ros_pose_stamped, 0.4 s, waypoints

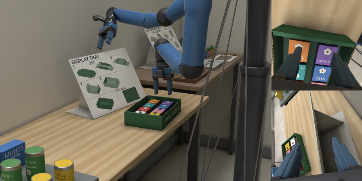R 664 -96 300, -15 78 -61, 86 -21 -47, 59. L 311 -36 99, -5 4 -100, -100 -2 5, 58. Base. Camera -356 1760 653, 40 -88 -27, -91 -41 0
right_pose: {position: {x: 0.6635, y: -0.0959, z: 0.3000}, orientation: {x: -0.761, y: -0.477, z: -0.159, w: 0.411}}
right_gripper: {position: 0.0586}
left_pose: {position: {x: 0.3106, y: -0.0356, z: 0.0990}, orientation: {x: 0.714, y: -0.700, z: -0.034, w: 0.001}}
left_gripper: {position: 0.0576}
base: {forward: 0.0000, left: 0.0000, turn_left: 0.000}

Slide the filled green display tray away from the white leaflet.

right_pose: {position: {x: 0.6626, y: -0.0955, z: 0.3006}, orientation: {x: -0.760, y: -0.477, z: -0.159, w: 0.411}}
left_pose: {position: {x: 0.3242, y: -0.1006, z: 0.0964}, orientation: {x: 0.713, y: -0.699, z: -0.048, w: 0.007}}
base: {forward: 0.0002, left: 0.0002, turn_left: -0.001}
